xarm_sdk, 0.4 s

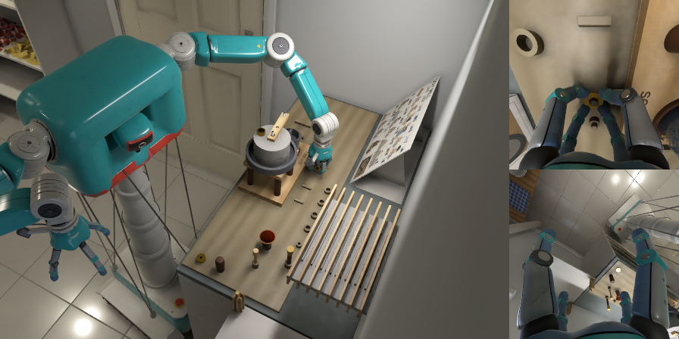R 328 -360 372, 0 0 -100, 0 100 0, 126, tips 0 -73 123, 72 0 123, 0 72 123, -72 0 123. L 483 466 28, 0 -1 -100, -58 -82 0, 22, tips 0 18 123, 19 0 123, 0 -18 123, -17 0 123. Base. Camera 952 -543 1279, -39 52 -76, 79 61 1
right.set_servo_cartesian([327.8, -360.2, 372.2, 179.9, -0.2, -179.9])
right.set_gripper_position(850)
right.move_thumb(0.0, -72.6, 123.2)
right.move_index(72.4, 0.0, 123.3)
right.move_middle(0.0, 72.4, 123.3)
right.move_ring(-72.4, 0.0, 123.3)
left.set_servo_cartesian([482.6, 465.8, 27.7, 179.8, -0.3, -35.1])
left.set_gripper_position(151)
left.move_thumb(0.0, 17.9, 122.8)
left.move_index(19.1, 0.0, 123.0)
left.move_middle(0.0, -17.9, 123.0)
left.move_ring(-16.5, 0.0, 123.2)
base.move(0.0, 0.0, 0.0)

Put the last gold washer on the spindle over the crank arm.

left.set_servo_cartesian([482.6, 464.7, 68.1, 179.8, -0.3, -35.2])
left.set_gripper_position(53)
left.move_thumb(0.0, 14.9, 121.8)
left.move_index(14.1, 0.0, 121.0)
left.move_middle(0.0, -13.9, 121.0)
left.move_ring(-11.5, 0.0, 121.2)
